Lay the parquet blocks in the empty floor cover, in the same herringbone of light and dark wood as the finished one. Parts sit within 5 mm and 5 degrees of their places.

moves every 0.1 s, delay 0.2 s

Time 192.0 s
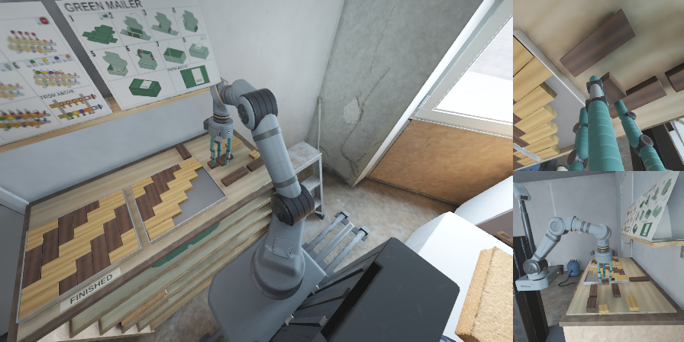C549 R455642393484597484569522569052e499556356

R475500452499502500500
R475500452500502501500
R475500452500502501500
R476499452e494497480
R475499453499502500500
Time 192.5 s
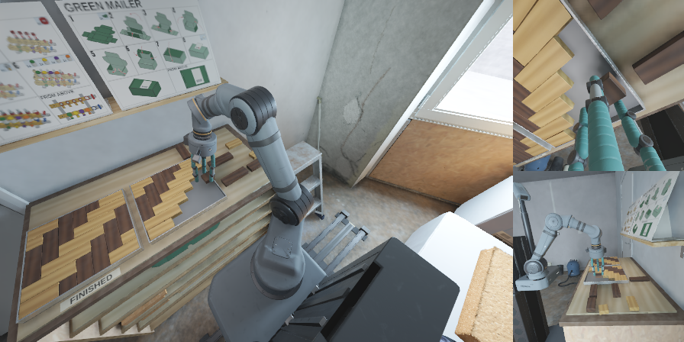C549 R442642368484598485572522566052e496550342

R475500453
R475500452499502500500
R475501453499502501500
R478504458500502501500
R482507465
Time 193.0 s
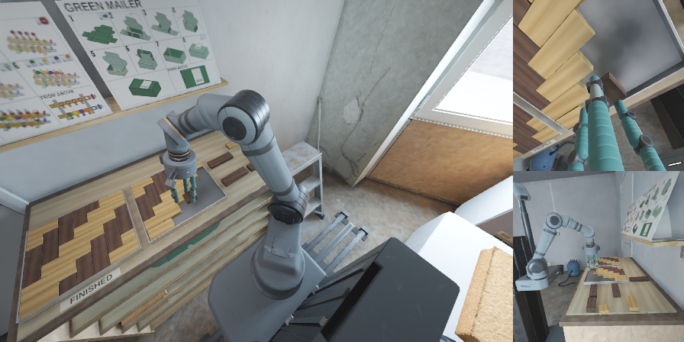C549 R429642342483598486574522563052e492548331

R487509476499501500500
R493510486
R497507494
hold
hold
